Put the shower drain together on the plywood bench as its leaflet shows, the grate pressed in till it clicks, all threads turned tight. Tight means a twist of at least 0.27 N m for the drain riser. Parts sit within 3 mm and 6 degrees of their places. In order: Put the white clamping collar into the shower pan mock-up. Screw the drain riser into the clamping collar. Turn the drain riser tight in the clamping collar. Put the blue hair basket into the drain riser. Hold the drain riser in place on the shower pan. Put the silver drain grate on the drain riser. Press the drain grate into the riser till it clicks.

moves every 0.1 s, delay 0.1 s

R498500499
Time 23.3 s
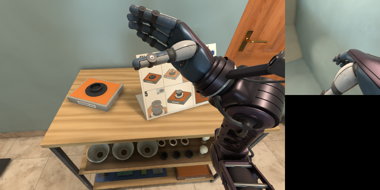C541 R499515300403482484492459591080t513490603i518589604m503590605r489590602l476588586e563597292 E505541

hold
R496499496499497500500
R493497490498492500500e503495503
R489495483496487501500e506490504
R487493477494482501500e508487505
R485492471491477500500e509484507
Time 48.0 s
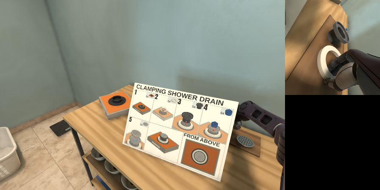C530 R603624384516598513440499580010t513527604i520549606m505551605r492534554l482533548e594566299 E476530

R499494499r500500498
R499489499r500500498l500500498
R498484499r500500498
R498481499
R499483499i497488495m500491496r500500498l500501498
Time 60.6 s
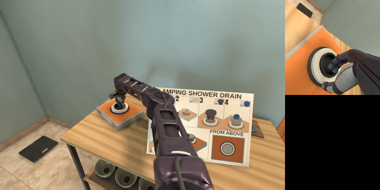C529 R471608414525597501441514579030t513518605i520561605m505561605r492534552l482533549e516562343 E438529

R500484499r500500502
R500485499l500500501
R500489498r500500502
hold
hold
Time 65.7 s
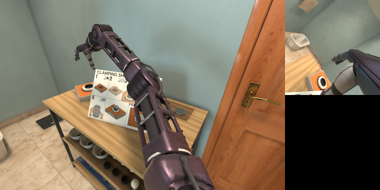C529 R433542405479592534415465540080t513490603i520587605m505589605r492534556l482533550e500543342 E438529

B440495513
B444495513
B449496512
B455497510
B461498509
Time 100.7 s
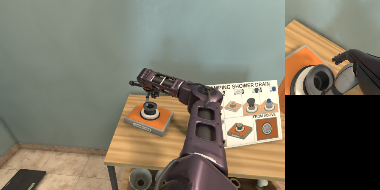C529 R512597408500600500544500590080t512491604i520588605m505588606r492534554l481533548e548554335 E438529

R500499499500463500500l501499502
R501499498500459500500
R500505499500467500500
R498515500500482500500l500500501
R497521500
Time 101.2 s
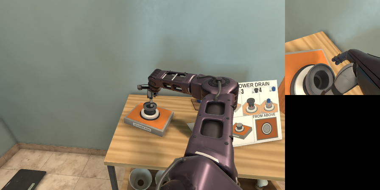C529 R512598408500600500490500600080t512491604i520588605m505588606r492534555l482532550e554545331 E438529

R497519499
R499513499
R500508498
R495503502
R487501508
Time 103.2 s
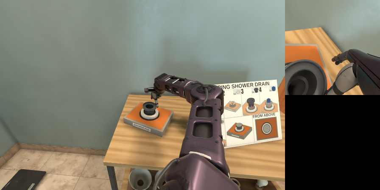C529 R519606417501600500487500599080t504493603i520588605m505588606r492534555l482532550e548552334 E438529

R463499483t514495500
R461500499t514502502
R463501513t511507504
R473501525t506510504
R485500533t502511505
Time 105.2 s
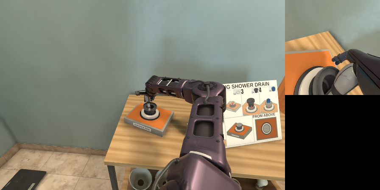C529 R507606413501600499488501599080t513480599i520588605m505588606r492534555l482532550e550550334 E438529

R485501533t503511505
R499502534t499511504
R511501532t496509503
R522501524t493507502
R531501512t492502501
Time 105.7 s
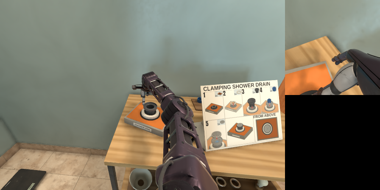C529 R505607428499600499488501599080t519493604i520588605m505588606r492534555l482532550e530570340 E438529

R536501500t493500500
R535500489t493497499e541491492
R527498478501500499500t494493498e557474487
R515498466t496492498e555448483
R501500460499500500500t499493498e537441483
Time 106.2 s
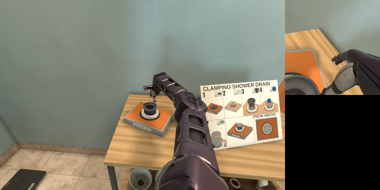C529 R519607425501600501488499599080t510495605i520588605m505588606r492534555l482532550e540565338 E438529

R488502460t503492498
R479501467498500501500t508492499
R476501474t512495500
R482500483t513500502
R490501491t510503502
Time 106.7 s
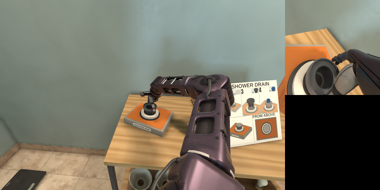C529 R513607410500600500487500599080t510485601i520588605m505588606r492534555l482532550e551544332 E438529

Rt502504502
Rt498504501
hold
Rt497502501
R499499499
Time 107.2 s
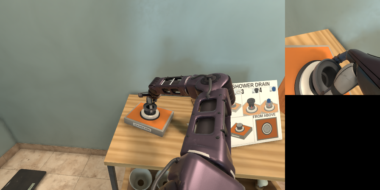C529 R512607408500600499488501599080t514490603i520588605m505588606r492534555l482532550e551543332 E438529

R495499502
R488498507t498503501
R479499514
R472499520
R475500527501500500500t501510504
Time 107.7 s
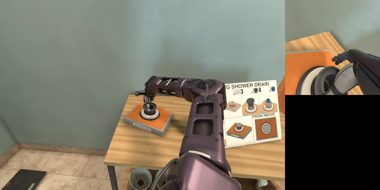C529 R506607412500600499488501599080t512482600i520588605m505588606r492534555l482532550e549548335 E438529

R487501534501501500500t499513505
R499502535t496513504
R511502533t492512503
R522501524t491507502
R531500513t493502500
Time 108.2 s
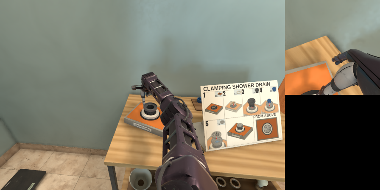C529 R504607427499600499489501599078t514497605i520588605m505588606r492534555l482532550e530571340 E438529

R534500502t499495499
R533499491t502493499e537494493
R527498482t503493499e553480488
R516497474500499500500t502492498
R505498468t502490498
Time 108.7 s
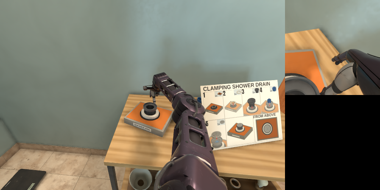C529 R519607426500600500488500599078t511497605i520588605m505588606r492534555l482532550e539567338 E438529

R494499465t503490497
R485500464498501501500t507486497
R478500467t512487497
R476501472t518488498e503486495
R483502483t516497500
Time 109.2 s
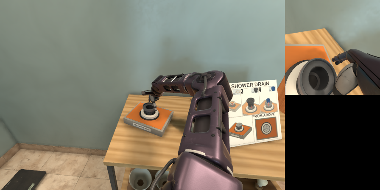C529 R514607411500600500487500599080t509484601i520588605m505588606r492534555l482532550e548541333 E438529

R492501493t504503502
Rt497507503
Rt495507503
hold
hold
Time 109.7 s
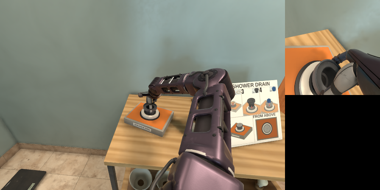C529 R512607408500600500488500599080t514489603i520588605m505588606r492534555l482532550e549540332 E438529

Rt498501500
R500500499
hold
R500500499
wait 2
Rt500504502i500493501m500494500
Ri500488500m500489499
Ri500490500m500489500
Rt500513503i499501501m500500501l500500499
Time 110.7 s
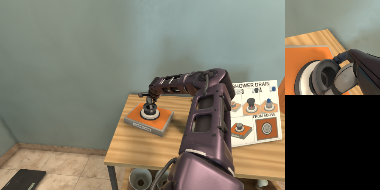C529 R512607408500600499488501599079t513490604i520581606m505582605r492534555l482532550e549540332 E438529

Rt500529503i499495502m500495500r500500498l500500498
R500499499t501543500i498485502m500487499l501500498
Rt502542499i499480502m500483499r500500498l501500498
Rr500500498l501500498
R500500502500503500500m500482499r500500498
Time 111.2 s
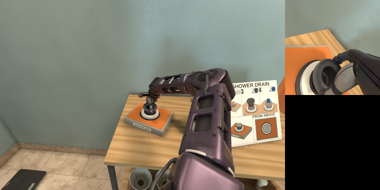C529 R512607408500600499488501599073t513496605i520582606m505582606r492534554l483532548e550540332 E438529

R500500502500512500500i498481502r500500498l500500498
R499500501500521500500m499483499r500500498l500500498
R500500501500527499500
R501500501500528499500t508539499m498482499r500500498l500501498
R501500501500522499500t512539499i496481501r500500498
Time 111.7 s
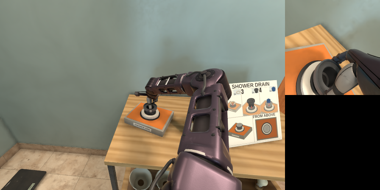C529 R512607408500600499510501599073t506496604i522582606m507582606r492534551l483532545e548540333 E438529

R500500500500493500500
Rt518539499i494482501m496481498r500501498l500501499
hold
hold
hold
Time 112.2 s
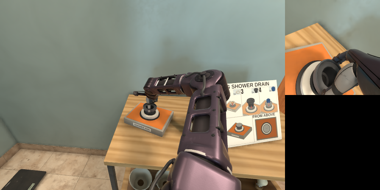C529 R511607408499600500511501599073t512496605i521581606m505582606r492535548l482534543e547541333 E438529

Rt506524502i498489502m500489500
R500499500t501504501i500498500m500498500
R500498500t500498500i500501500m500502500
Rt501497499i500503499m500504500
R500497499
R499496499t501500500i500502500
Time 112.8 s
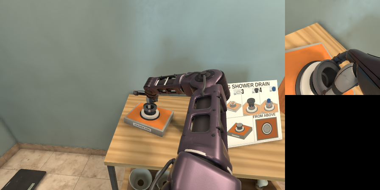C529 R512607408500600499512501599080t511491604i521584606m505584606r492535548l482534543e548541333 E438529

R499493499t501500500
R499489499t500499500
R499482499i499500500m500502500r500499503l500499503
R499478498i499502500
R500484498r500499506l500499505
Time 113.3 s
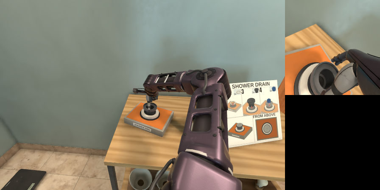C529 R511602408500600499513501599080t512491604i521586605m505587606r492535548l482534544e548539332 E438529

R500492499m500501499
Ri500502499l500500503
Rr500500502
Rl500500501
R498493501501499500500t500511501i500491500m500488500
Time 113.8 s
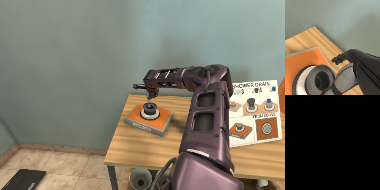C529 R512598408500600499513501599080t512491604i520585606m505589605r492534554l482533549e548537332 E438529

R496480505503496500500i500491500m500487500
R492467510505492500500t500513500i500492499m500488500e498494499
R489460515508488500500t500510500i500492499m500488500e497495500
R487459518510485500500t500511500i500490500m500488500e498500501
R488461518511484501500t500513500i500488500m500488500e500503501
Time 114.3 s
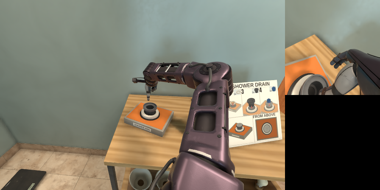C529 R509588412500600506503494600055t512505605i520574605m505573605r492534555l482533550e547535331 E438529

R489464515511483501500t500511500i500488500m500488500e501503501
R490467512511483501500t500510500i500490500m500495500
R490467509510483501500t500503500m500495500
R491469506510483501500t500504500m500497500
R491469503510482500500t501504499i500497499m500497499
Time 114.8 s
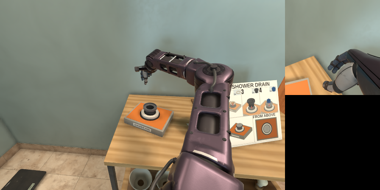C529 R504570421494597522475477594024t512520605i520557606m505558605r492534555l482533550e548536331 E438529

R491470500510482499500t502516495i499492497m500492497r499500498l500500499
R490470497510483498500t500501500i501500500m500499500r499500500l500500501
R490471494510483498500i501503501m500502501r500500501
R489471492509483496500
R488471490509484495500
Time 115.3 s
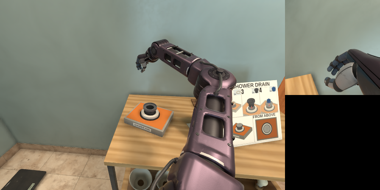C529 R499555421487593536448463577015t513526604i520554605m505554605r491533555l482533550e549539332 E438529

R487471490509485494500
R487470491509485493500
R490476494507488494500
R494487497
hold
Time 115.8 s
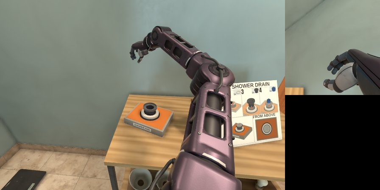C529 R493541418486588545427460555019t513524605i520556605m505556605r492534556l482533550e546535332 E438529

hold
hold
R499500498501500500500
B498500501
B494499502
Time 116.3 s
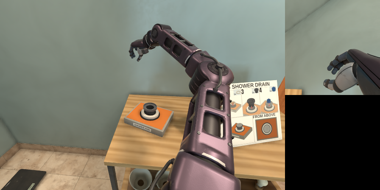C529 R493540418486587546426460554019t513524605i520556605m505556605r492534556l482533550e546534332 E438529

B489497504
B485495505
B481494507
B476494509
B472493510
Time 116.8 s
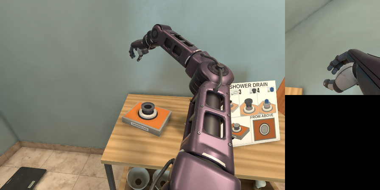C529 R493540418486588546426460554019t513524605i520556605m505556605r492534556l482533550e545535332 E438529

B467491511
B463489513
B459488515
B457488516
B453487516
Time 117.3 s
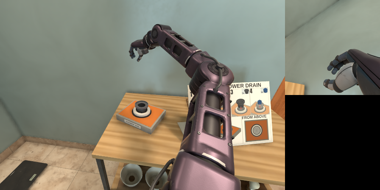C529 R493540418486588546426460554019t513524605i520556605m505556605r492534556l482533550e544535332 E438529

B449486518
B445484519
B442483521
B439482522
B437482523
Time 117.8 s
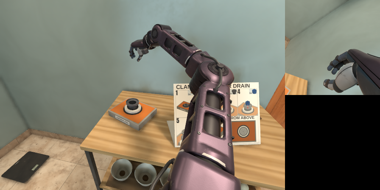C529 R493540418486587546426460554019t513524605i520556605m505556605r492534556l482533551e544535332 E438529

B435481523
B433480524
B430480525
B428479525
B426479526
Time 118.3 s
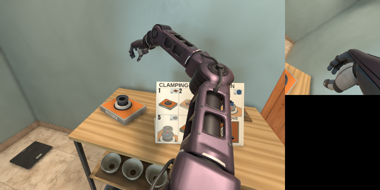C529 R493540418486588546426460554019t513524605i520556605m505556605r492534556l482533550e543535332 E438529

B425478527
B425478527
B424477527
B424478527
B423478527
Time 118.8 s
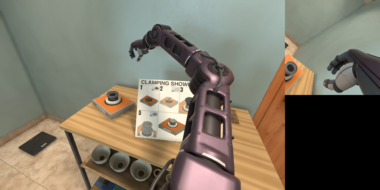C529 R493540418486587546426460554019t513524605i520556605m505556605r492534556l482533550e543535333 E438529

B424478527
B422477528
B424477528
B424477527
B426478526
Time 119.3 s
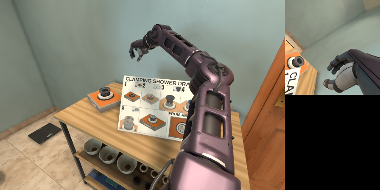C529 R493540418486587546426460554019t513523605i520556605m505556605r492534556l482533550e543535333 E438529

B426479526
B429479525
B430480525
B432480524
B435481523
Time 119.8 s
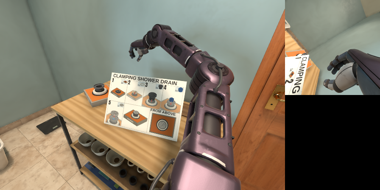C529 R493540418486587546426460554019t513523605i520556605m505556605r492534556l482533551e543535333 E438529

B438482522
B439483522
B442483521
B446484520
B450486518
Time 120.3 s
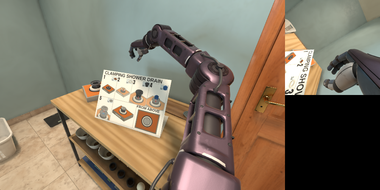C529 R493539418486587546426459554019t513523605i520556605m505556605r492534556l482533550e544535333 E438529

B452487517
B455487516
B460488514
B464490513
B468492511
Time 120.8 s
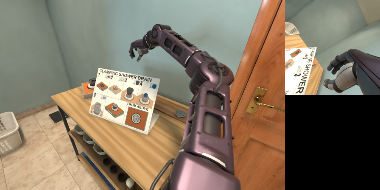C529 R493540418486587546426459554019t513523605i520556605m505556605r492534556l482533550e544535332 E438529

R497500499 B472492510
B477493508
B481495507
B485496505
B490497504
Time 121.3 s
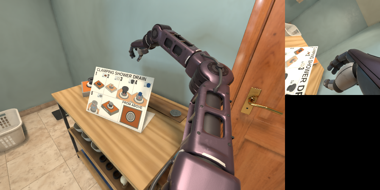C529 R493540418486587546426459554019t513523605i520556605m505556605r492534556l482533550e545535332 E438529

B495498502
hold
hold
hold
hold
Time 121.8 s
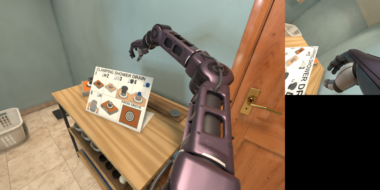C529 R493540418486587546426460554019t513523605i520556605m505556605r492534556l482533550e546535332 E438529

hold
B499499501
B496494505
B491487510
B486479517
B482473522
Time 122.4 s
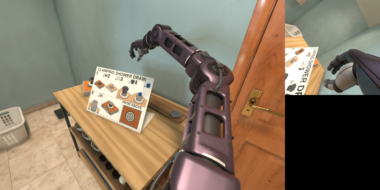C529 R493540418486587546426460554019t513523605i520556605m505556605r492534556l482533550e546535332 E438529

B478466528
B474459533
B470453538
B467448542
B465445545
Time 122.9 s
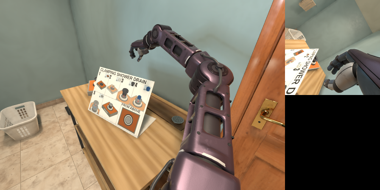C529 R493540418486587546426460554019t513523605i520556605m505556605r492534556l482533550e545535330 E438529

B463441547
B461439549
B460437551
B461437552
B461437550
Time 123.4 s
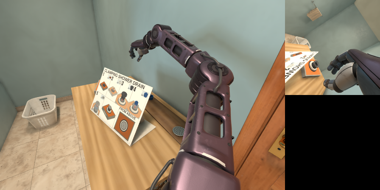C529 R493540418486587546426460554019t513523605i520556605m505556605r492534556l482533550e544535330 E438529

B461438550
B462440548
B465445545
B467448542
B470453538
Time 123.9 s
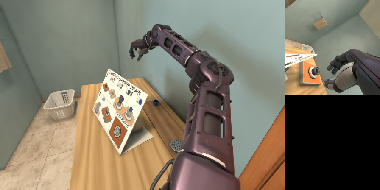C529 R493540418486587546426460554019t513523605i520556605m505556605r492534556l482533551e544535330 E438529

B473458534
B477464529
B481471524
B486478518
B491486512
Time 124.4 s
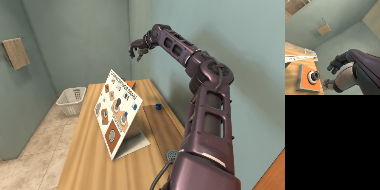C529 R493540418486587546426460554019t513523605i520556605m505556605r492534556l482533550e545534331 E438529

B496494505
hold
hold
R505511501499502499500
R513525506497504499500
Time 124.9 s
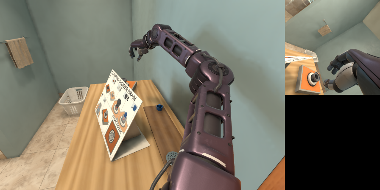C529 R493539418486587546426460554019t513523605i520556605m505556605r492534556l482533550e546534332 E438529

R520536510496506499500
R523541512497506498500
R523544512497506497500e506526503
R523545511496506497500e505519501
R525545511496508497500
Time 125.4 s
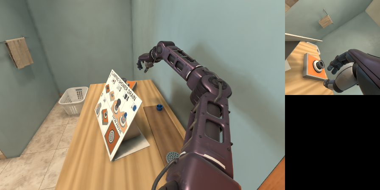C529 R503559424493590542430465563019t513523605i520556605m505556605r492534556l482533551e549545333 E438529

R525546510496508497500
R525545510495509496500
R526546509494511495500
R526545507493513495500
R526544505493514494500
